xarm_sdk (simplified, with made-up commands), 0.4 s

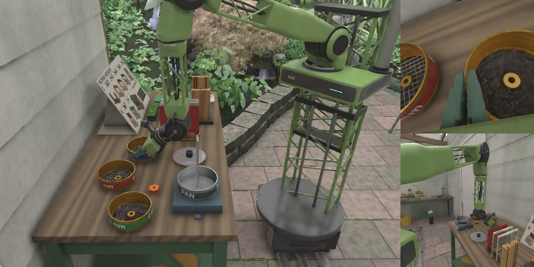R 843 -316 811, 49 -59 -64, -77 -64 0, 4. Base. Camera 1316 622 1499, -57 -65 -50, -75 66 0
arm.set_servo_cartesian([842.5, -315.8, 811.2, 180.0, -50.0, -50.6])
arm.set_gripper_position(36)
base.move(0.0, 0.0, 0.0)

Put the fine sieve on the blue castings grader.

arm.set_servo_cartesian([842.6, -315.8, 816.7, 179.9, -50.0, -50.4])
arm.set_gripper_position(0)
base.move(0.1, 0.2, 0.0)
